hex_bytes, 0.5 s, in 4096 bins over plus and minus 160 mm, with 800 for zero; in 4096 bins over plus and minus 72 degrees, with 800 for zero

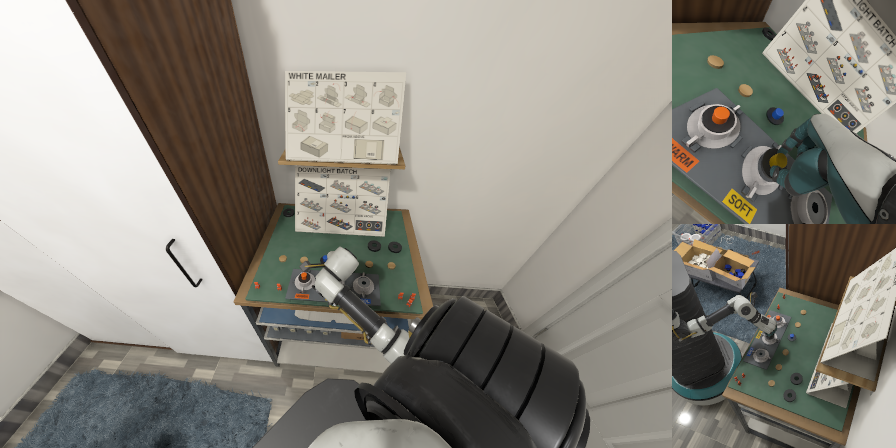R -8 676 477, 0 100 0, -9 0 100, 6, tips 17 32 124, 17 61 126, 6 45 63, -10 43 56, -22 41 51. Base. Head -43 42. Camera 754, 0 67 74, 100 0 0

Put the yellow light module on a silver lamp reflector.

7F57EA833800800800FFF800800800800800800800800800800800800800800800800800800800800
